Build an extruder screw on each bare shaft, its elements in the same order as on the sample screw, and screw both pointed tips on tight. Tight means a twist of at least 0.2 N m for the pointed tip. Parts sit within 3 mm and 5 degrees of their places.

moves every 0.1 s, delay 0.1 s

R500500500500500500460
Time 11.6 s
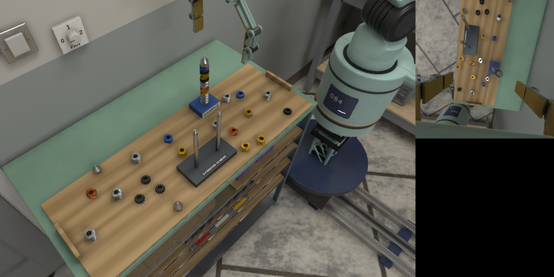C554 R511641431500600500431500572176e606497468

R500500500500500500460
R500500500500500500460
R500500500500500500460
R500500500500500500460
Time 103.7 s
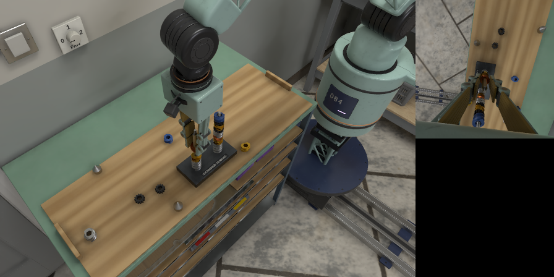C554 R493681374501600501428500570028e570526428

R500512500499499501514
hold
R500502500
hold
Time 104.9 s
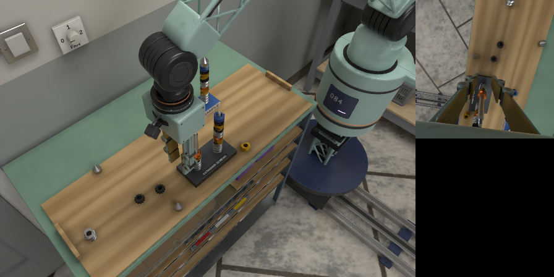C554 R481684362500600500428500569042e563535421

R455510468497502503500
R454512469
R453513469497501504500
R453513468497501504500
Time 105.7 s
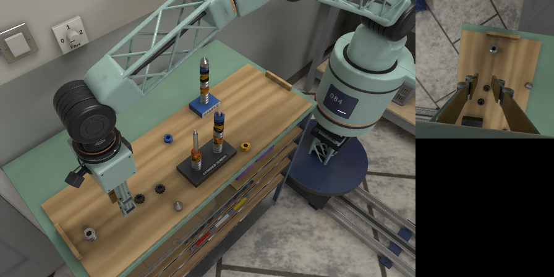C554 R443692335498600497431501572042e539573405

R460512474497501505500
R466510478497501504500
R472508482497501503500
R479507486
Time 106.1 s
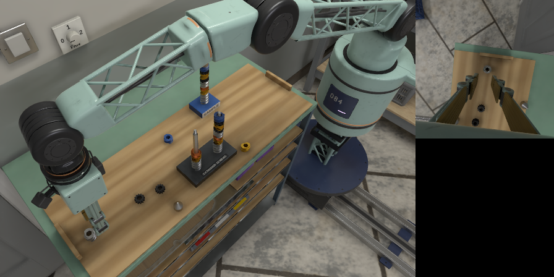C554 R428696325495600495432500573042e530599398

R486504491
R492503495499500502500
hold
hold
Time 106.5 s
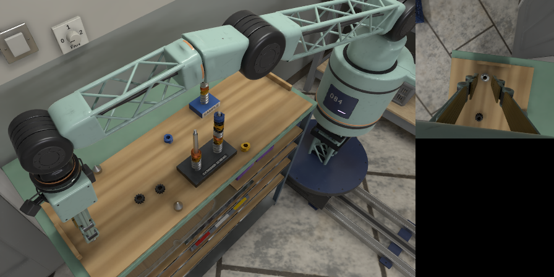C554 R424698322493600493432500573042e526615396

hold
hold
R500511500
R500523500
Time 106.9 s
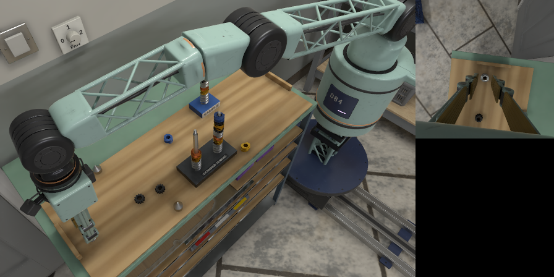C554 R424698322492599493432500573042e526613396

R500526500
R500519500500500501480
R500509500
hold
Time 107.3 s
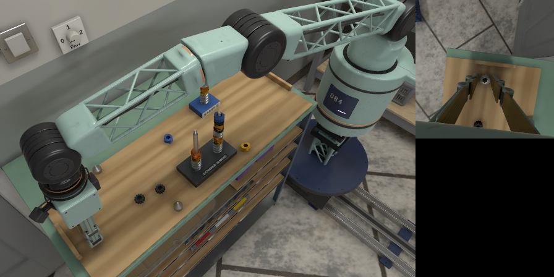C554 R424707322492599493432500573042e526614396

hold
hold
hold
R500498500
R501488501499500500492
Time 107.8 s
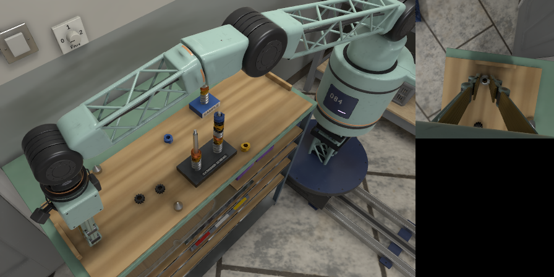C554 R424708322492599493432499573028e526613396

R503477503
R510470508500502500500
R516473512501504499500
R521474515501505499500
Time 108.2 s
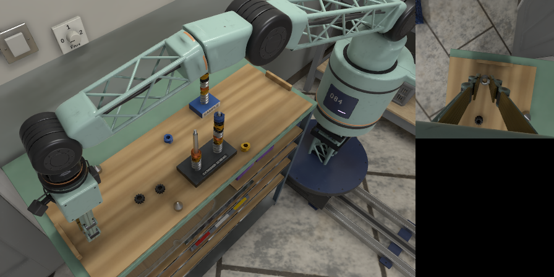C554 R425700323491599492433500574028e528603398

R524473517500506499500
R528471520500507499500
R531469523501507499500
R535469526501507498500
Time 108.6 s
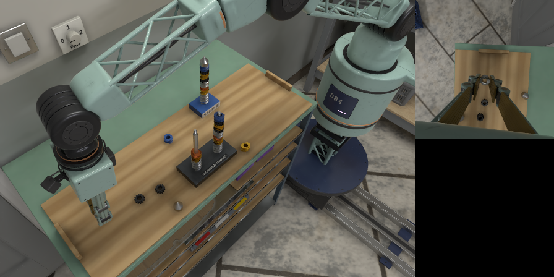C554 R435689330490599492439500580028e537578403

R537470528501508498500
R540470530502508498500
R541470530502508498500
R542470530502508497500
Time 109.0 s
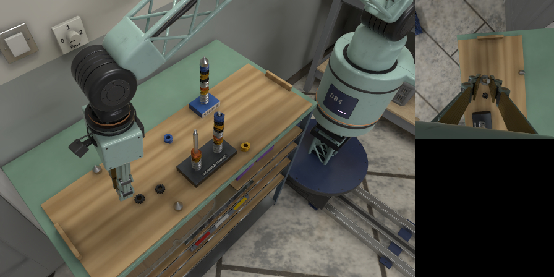C554 R451677342489599493449500586028e550552412

R541471531502508497500
R541471531502508497500
R542472531502508497500
R542473531502509497500
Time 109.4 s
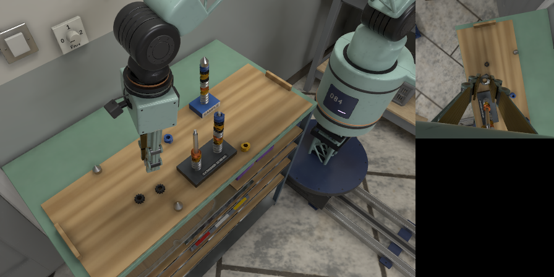C554 R468665355488599494459501591028e565532423

R542476531502509497500
R540484529502508497500
R535493526502507498500
R526500519502505498500
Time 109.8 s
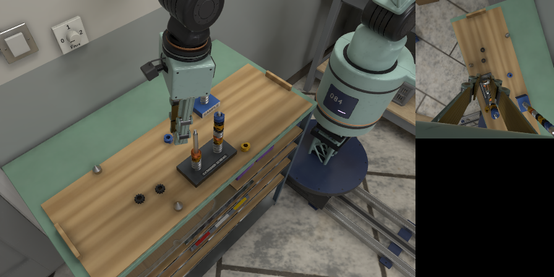C554 R486655368488599495471501596028e581517434

R516502512
R506502504
R501501501501501498500
R499500499
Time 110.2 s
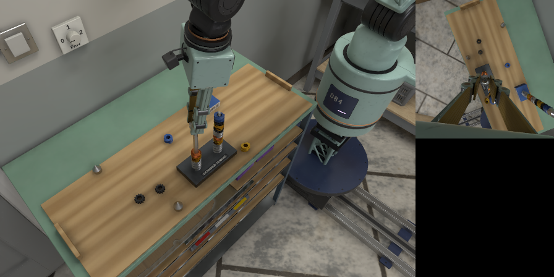C554 R494656374489599497475500597028e586513437

hold
hold
R500501500
R500507500500499500500
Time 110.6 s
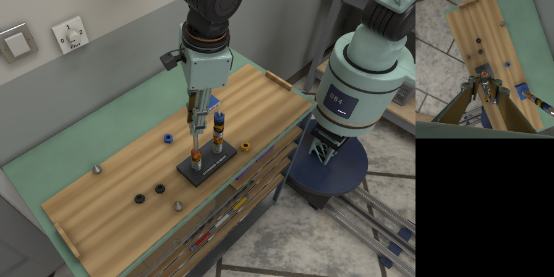C554 R494656374490599498476500597028e586513437

R500513500500498500500
R500518500
R501520501
R500529500500499501500
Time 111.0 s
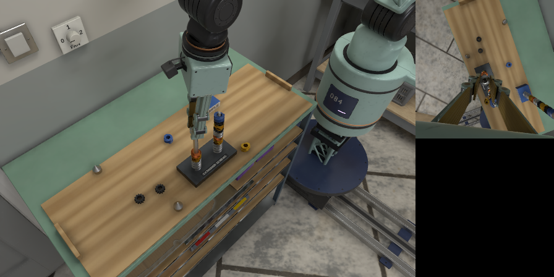C554 R494662374490599498475500597028e584515435

R500537500500498500500
R500540500
R501534500499499500500
R501524500
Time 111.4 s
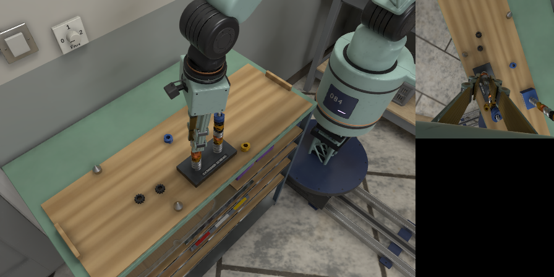C554 R494677374490600498473500596028e578519431

R501515500500499500514
R501507500500499500500
R500503500
hold
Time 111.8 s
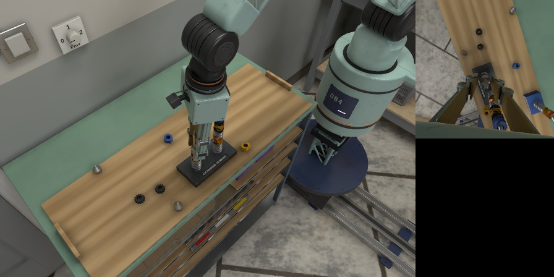C554 R494683374490599497472500596042e575522429

hold
hold
hold
R490497497
R479496493500499500500
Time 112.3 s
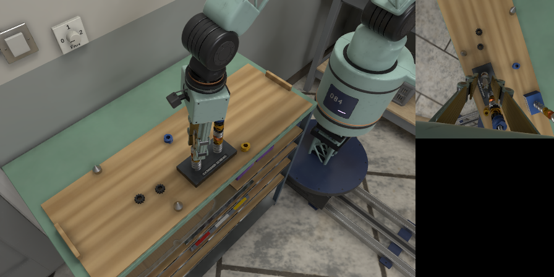C554 R494682374490599497472500596042e575522430

R467499488500494499500
R461506483501488498500
R461518478502477497500
R467530474502469496500
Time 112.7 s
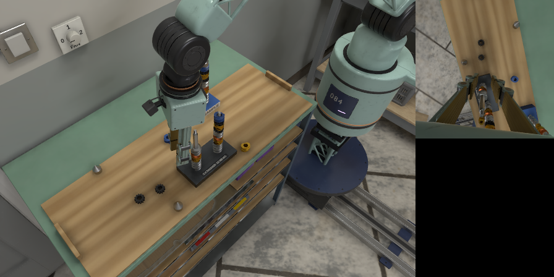C554 R480683368493600497460500591042e567529427

R472533476502467497500
R476530478501470498500
R483522483501477499500
R489515489500485500500
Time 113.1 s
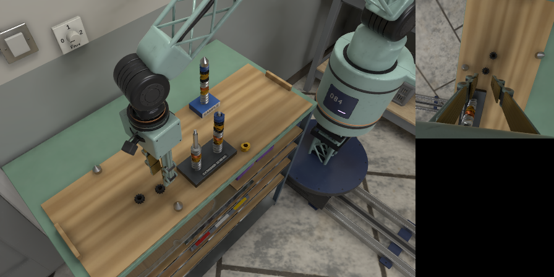C554 R469695359501600500424501565042e552547417

R495507494500493501500
R498502498499498502500
hold
hold
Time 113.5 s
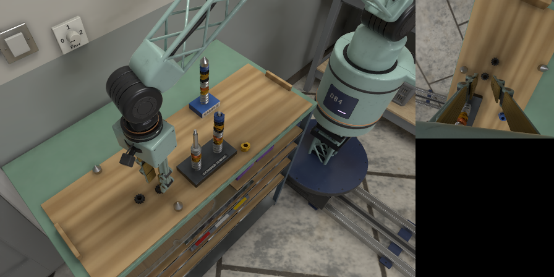C554 R467698357501600500418500557042e549553414

R500512500
R500524500
R499528500500501500500
R500520500
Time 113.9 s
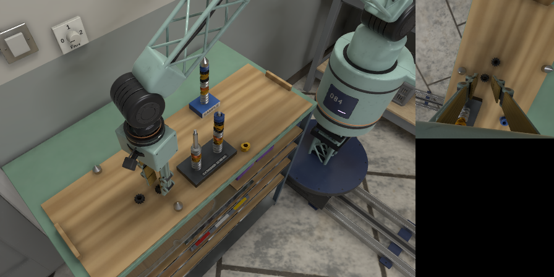C554 R467705357500600500418500557042e548554413

R500510500
hold
hold
R501499500500500500480
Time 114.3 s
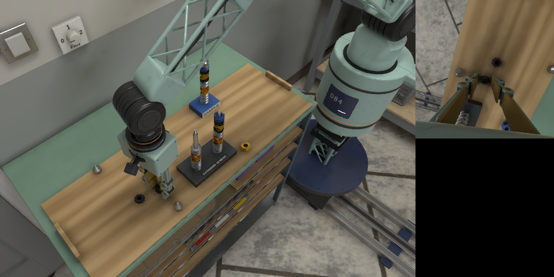C554 R467708357500600500418500558042e546557412

R500500500
hold
hold
hold
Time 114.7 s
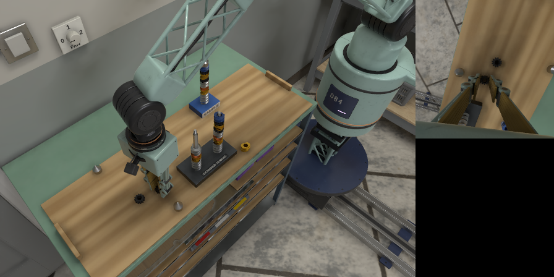C554 R467708357500600500418500558028e546557412

hold
R500498500500500500492
R501488500
R502475501
R508460505500502500500
R513451508500504500500
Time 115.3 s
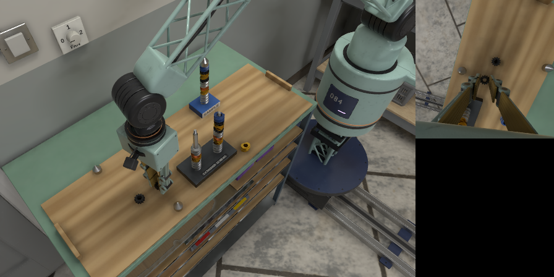C554 R467701357500600500418500558028e548554413

R517445511500505500500
R517445511501505499500
R517446511501504498500
R518445512501504498500
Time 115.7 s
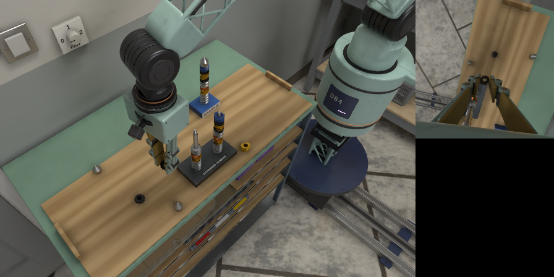C554 R474679361498600499423499563028e559538420

R520446513501505498500
R523452514501506498500
R529468518502506498500
R533485521501505498500
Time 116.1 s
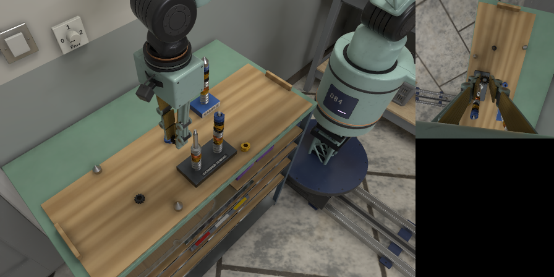C554 R483658367498600499428500569028e571525429

R527498518501503498500
R518502512
R508502505
hold
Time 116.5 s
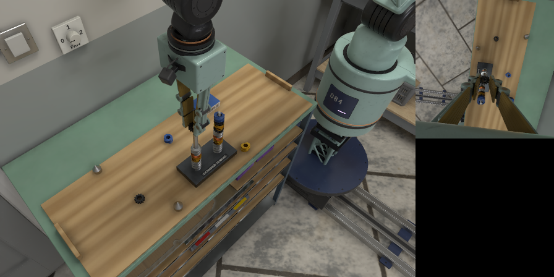C554 R493656374499600499430500572028e580517435

hold
hold
R500507500500499500500
R500513500500498500500
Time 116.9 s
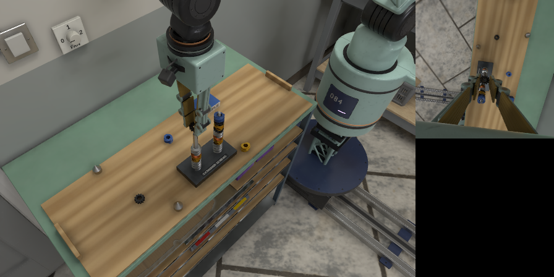C554 R493656374500600500430500572028e579518434

R500517500
R500517500
R499521500500499501500
R500526500500498501500
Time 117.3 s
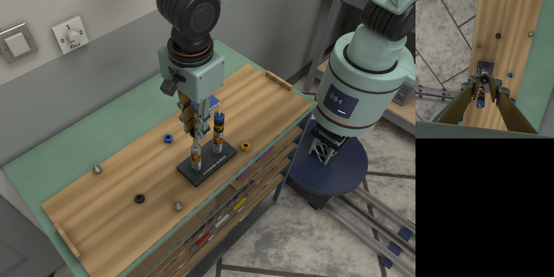C554 R493664374501600500429500570028e577520433

R500528500
R500526500499498500500
R500520500
R500512500500499500514
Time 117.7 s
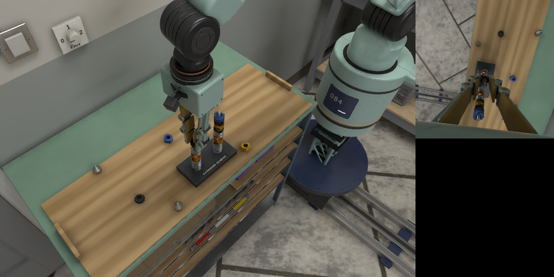C554 R493675374500600500427500568028e573523430

R500505500
hold
hold
hold
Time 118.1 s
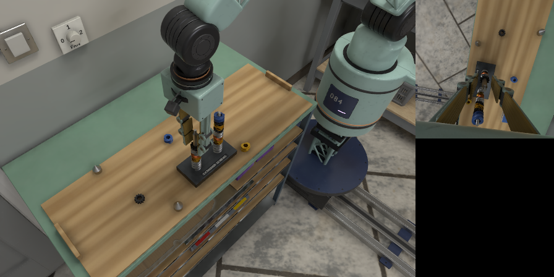C554 R493677374500600500427500568042e572524429

hold
R503490503
R506478507
R511462512
R514455515
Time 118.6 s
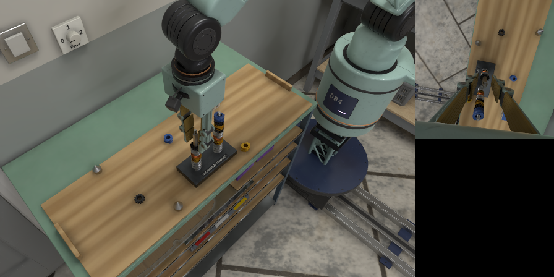C554 R495673375500600500427500568042e574522431

R520457520500502500500
R527467526500504499500
R534487532501506499500
R538504535501507499500
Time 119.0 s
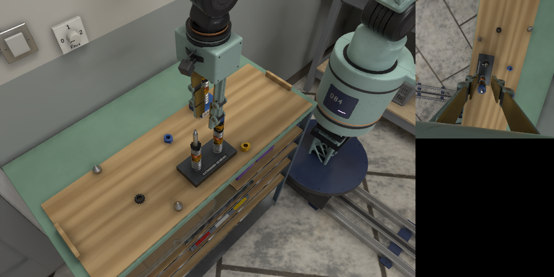C554 R503656383499600499428500570042e587511441

R539521531501509498500
R537531525501510498500
R532542514501510498500
R527548505501509499500
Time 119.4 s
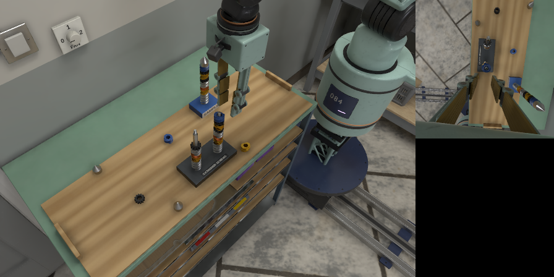C554 R518663396499600499438500578042e596505448

R521551497501508499500
R518551493501507499500
R515547493501507499500
R512541494500506499500
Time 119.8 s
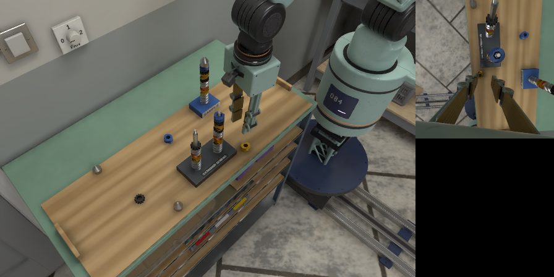C554 R528684396499600500448500585042e590510441

R509529496499504500500
R506518497499503500500
R503507499
hold
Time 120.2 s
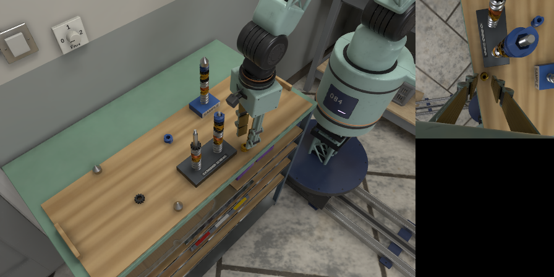C554 R532698394500600501454500589042e584515434

hold
hold
R500512500
R500523500500499500500
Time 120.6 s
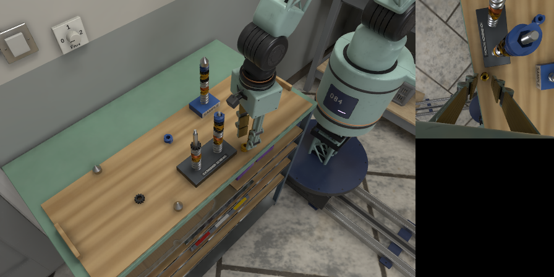C554 R532698394500600500454500589042e584515434

R500526499
R500518500
R500509500
hold
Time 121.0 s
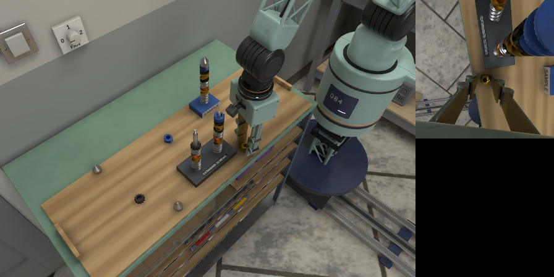C554 R533707394500600500454500589042e579520429

hold
R500499500500500501479
hold
R500500500
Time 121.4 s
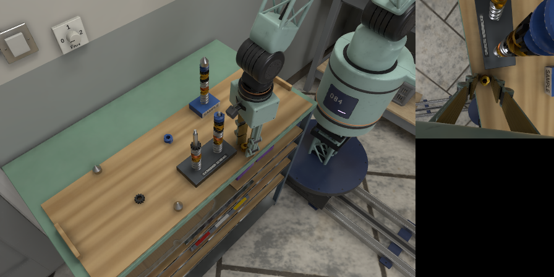C554 R532708394500600500454500589042e578520429

hold
hold
hold
R500498500
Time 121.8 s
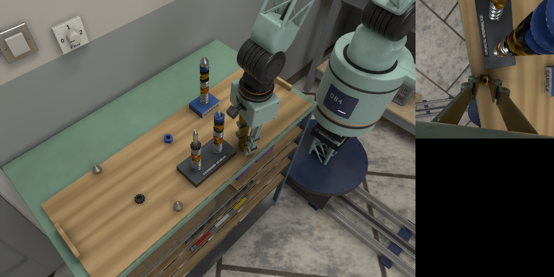C554 R532708394500600500454500589028e578520429

R500490500500499500492
R500478500500498500500
R500464497500497499500
R500454494500495499500
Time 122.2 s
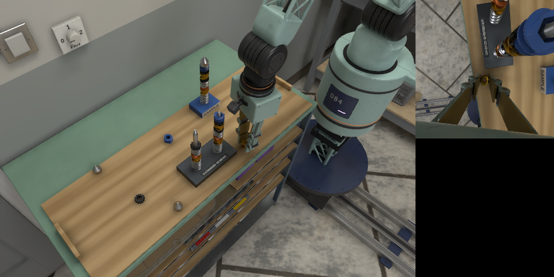C554 R533702394499600500452500588028e581518431

R500450488500495499500
R499450482500495500500
R496452477501495499500
R492454475501495499500
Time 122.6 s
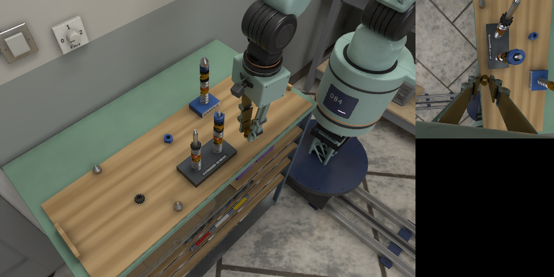C554 R532681388499600500446500584028e593509438

R483458475500495499500
R474463476499494499500
R465470478499494499500
R458475480500495500500
